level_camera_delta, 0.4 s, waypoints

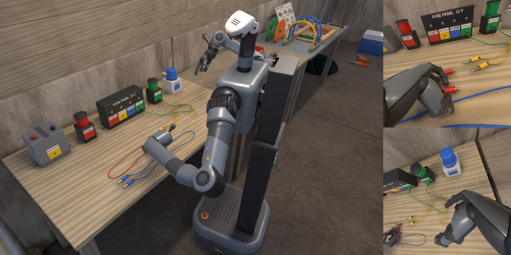R 54 657 1393, -28 52 -81, -35 73 59, 49, tips 17 2 124, 28 91 125, 6 44 75, -13 40 67. L -166 895 978, 23 91 35, 89 -5 -46, 12, tips 17 -27 107, 26 -66 109, 6 -44 75, -13 -40 67. Base. Camera 898, 0 61 79, 100 0 0

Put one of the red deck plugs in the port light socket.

R500500500500500500499t500500500i500500500m500500500r500500500 L500504500500500500493t500495500i500505500m500500500r500500499 B500500500
